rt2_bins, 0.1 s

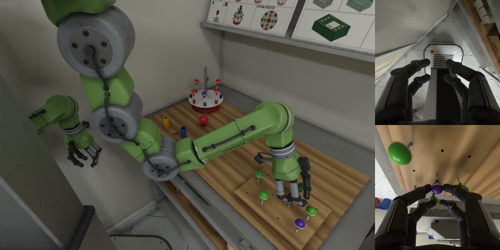R 41 -648 88, -27 -37 -89, 80 -60 0, 20, tips 18 -18 146, 18 18 146, -18 11 145, -18 -12 145. L 241 69 25, 0 0 -100, 0 -100 0, 29, tips 18 23 147, 18 -22 146, -18 -22 146, -18 23 146. Base. Camera -320 -386 619, 80 7 -60, 5 -100 -6

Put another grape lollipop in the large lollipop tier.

0 128 128 136 128 128 128 245 128 128 128 128 128 128 128 128 128 128 128 128 128 128 128 128 128 128 196 128 128 128 128 128 128 128 128 128 128 128 128 128 128 128
